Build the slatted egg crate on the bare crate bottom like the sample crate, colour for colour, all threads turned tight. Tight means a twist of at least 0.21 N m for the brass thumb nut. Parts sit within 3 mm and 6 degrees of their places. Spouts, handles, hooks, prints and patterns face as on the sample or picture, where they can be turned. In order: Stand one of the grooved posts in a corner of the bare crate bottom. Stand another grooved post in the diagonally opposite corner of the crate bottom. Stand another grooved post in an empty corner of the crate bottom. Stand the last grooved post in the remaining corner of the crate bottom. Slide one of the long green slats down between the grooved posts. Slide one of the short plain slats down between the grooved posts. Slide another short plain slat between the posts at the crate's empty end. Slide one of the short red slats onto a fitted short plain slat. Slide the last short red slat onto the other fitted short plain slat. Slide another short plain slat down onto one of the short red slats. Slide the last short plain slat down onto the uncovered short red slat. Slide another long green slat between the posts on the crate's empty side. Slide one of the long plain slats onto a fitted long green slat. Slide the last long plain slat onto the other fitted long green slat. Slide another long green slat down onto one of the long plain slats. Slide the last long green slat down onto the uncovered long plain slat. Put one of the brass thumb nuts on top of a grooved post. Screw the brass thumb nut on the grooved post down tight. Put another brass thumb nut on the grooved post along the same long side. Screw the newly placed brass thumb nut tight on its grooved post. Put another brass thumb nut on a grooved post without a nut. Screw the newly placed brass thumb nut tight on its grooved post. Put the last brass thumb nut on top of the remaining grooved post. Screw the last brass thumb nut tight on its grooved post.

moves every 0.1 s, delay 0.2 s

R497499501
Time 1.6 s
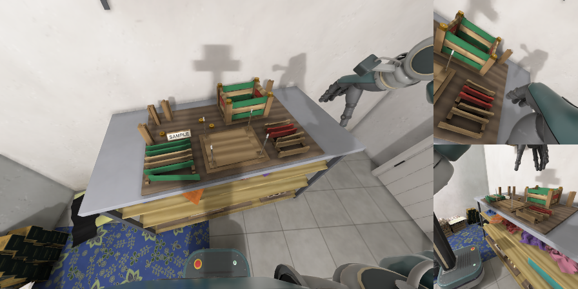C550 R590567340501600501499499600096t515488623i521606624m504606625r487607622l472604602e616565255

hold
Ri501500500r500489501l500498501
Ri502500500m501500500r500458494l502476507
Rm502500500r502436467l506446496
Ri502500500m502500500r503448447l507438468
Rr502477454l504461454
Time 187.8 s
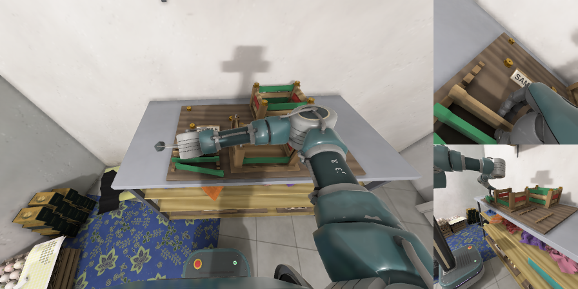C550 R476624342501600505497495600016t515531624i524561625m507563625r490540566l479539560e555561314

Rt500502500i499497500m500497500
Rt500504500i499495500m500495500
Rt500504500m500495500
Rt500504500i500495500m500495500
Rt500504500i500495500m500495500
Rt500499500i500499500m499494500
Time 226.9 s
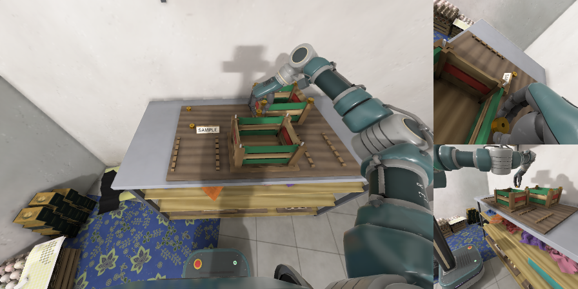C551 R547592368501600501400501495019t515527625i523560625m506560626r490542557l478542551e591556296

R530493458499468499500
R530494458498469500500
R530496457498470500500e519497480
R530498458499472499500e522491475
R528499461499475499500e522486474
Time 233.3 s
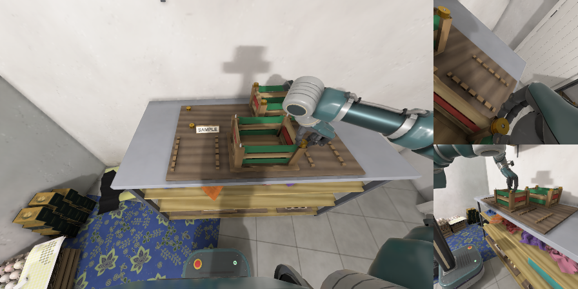C550 R577593329503600500600497498019t515525625i523560625m506559626r490543556l478542551e608538276

R498502498500524501500t502520495e498489499
R497502499500517501500t502518495i499494498
R498501499500509501500t501517496
Rt501516496i499495499m500492497
Rt501515496i499496499m500493497
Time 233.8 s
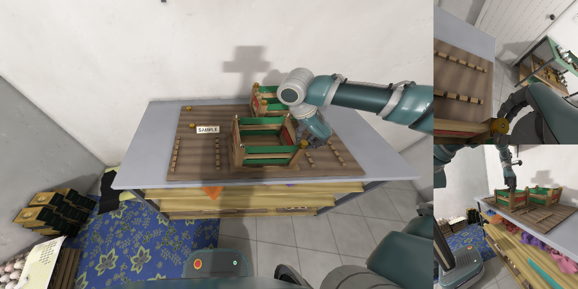C550 R577594329502600499592498460019t514526625i524559625m506560626r490543556l478542551e603531281

hold
Rt501510498i499497499m499495498
R496501500t500503500i500499500m500499500e507499490
R495500501501498501500t500499500i500501500m500501500e506496490
R495499500501491501500t500499500i500501500m500502500e508496487
R496499500500482500500t500498500i500501500m500502500
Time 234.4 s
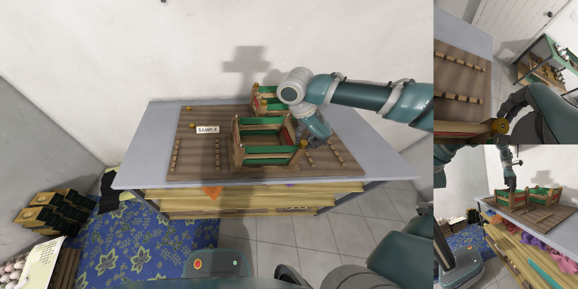C550 R577594329502600499592498461021t514525625i524561626m507561626r490543556l478542551e602529281

R496499500500472500500t500497500i500501500m500502500
R497499500500464500500t500494499i500507499m500508499r500499502l500499501
R498499499501457499500t501498500i499508499m500509499l501498503
R498499499501453499500t501501500m500507499r500498506l501498505
R498500499500450500500t501503500i499502500m500502500r500499504
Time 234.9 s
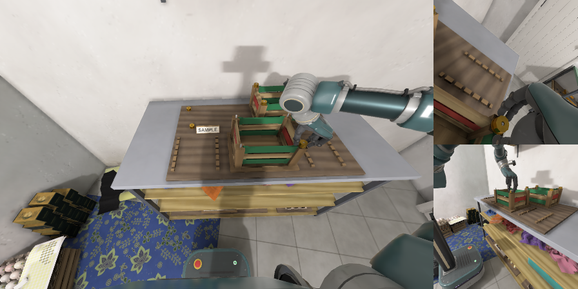C550 R576593329502600500599498515033t514520624i524568625m506569626r490542558l478541552e607530273

R499500499500449500500t500503500m500499500
R499500499501450500500m500498500r500500502l500500502
R499499500501450500500
R499499501501450500500r500500502l500500502
R499500501501452500500r500500502l500500502
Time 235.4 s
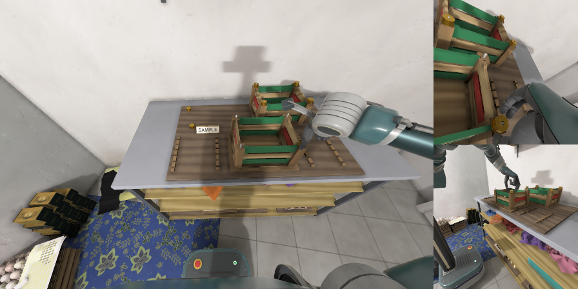C550 R576593330502600500547499588031t515524625i523570625m506570625r490541563l479539557e619543249

R499500501501454501500
R498500500501455501500r500500502
R498500500501456501500
R498500500500456501500
R498500500500454501500
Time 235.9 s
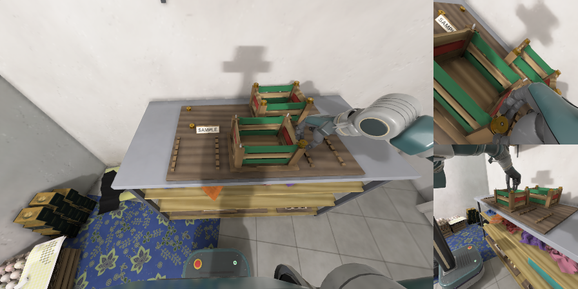C550 R576593330501600501463499593031t515524625i523570625m506570625r490541565l478539559e621551235

R497500500500452500500
R498501499500451500500
R498500499500450500500
R498500499500449500500e490478539
R497501499500449499500
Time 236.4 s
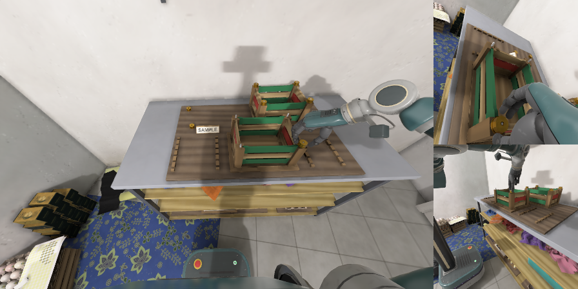C550 R576594330500600500405500530031t515524625i523570625m506570625r490541566l478539559e619545248

R498499499500449499500
R498502498499449499500e482489542
R498501498500450500500
R498501498500452500500
R499501499500456499500e484497526
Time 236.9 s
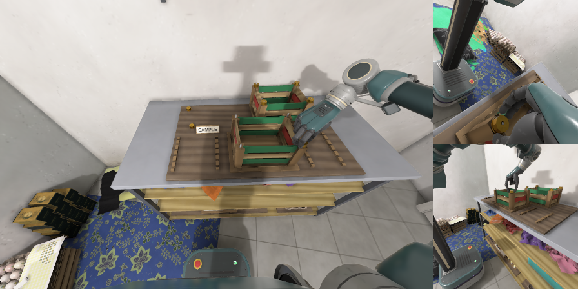C550 R576594329500600499419500441031t515524625i523570625m506570625r490541566l478539559e610535270

R499501499500463499500
R498501499500470499500
R498501499500477499500
R498501499501484500500e499500502
hold
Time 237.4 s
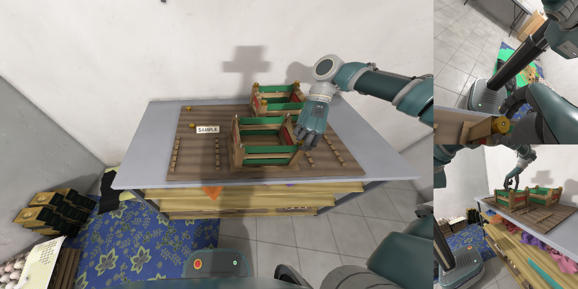C550 R577594329502600499471499404031t515524625i523570625m506570625r490541566l478539559e603532281

hold
R499500499500500499500
hold
R498500500
Rt500506500i500496500m500495500
